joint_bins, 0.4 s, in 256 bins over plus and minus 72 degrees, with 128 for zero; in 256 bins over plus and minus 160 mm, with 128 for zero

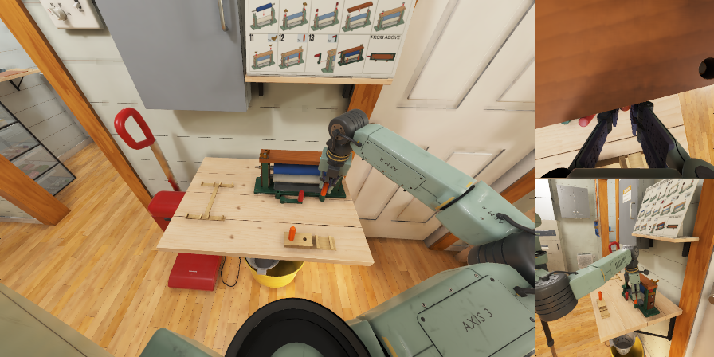R joints 57 97 -79 110 -86 91 53, 724 -2 85, 16 2 -99, 3 -100 -2, 16. Torso joints 604. Base. Head 21 43. Camera 233 30 538, 68 26 -69, 36 -93 0

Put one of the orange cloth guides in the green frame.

128 128 128 128 128 128 128 67 128 128 128 128 128 128
